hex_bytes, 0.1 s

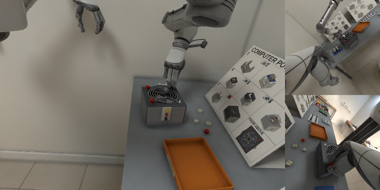R 148 328 665, -3 100 -4, -46 -4 -89, 10, tips 16 36 134, 26 63 135, 7 63 135, -11 47 60. L -224 168 837, 0 100 0, -100 0 10, 49, tips 13 -18 134, 25 -84 135, 6 -84 135, -11 -84 131. Base. Camera 438, 3 50 86, 100 -7 0

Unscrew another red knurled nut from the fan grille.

7FF8027F37F47FE88EFFF8067BF81480D81281180181980C80080080080080080080080080085F800800800800800800800800800800800800800800800
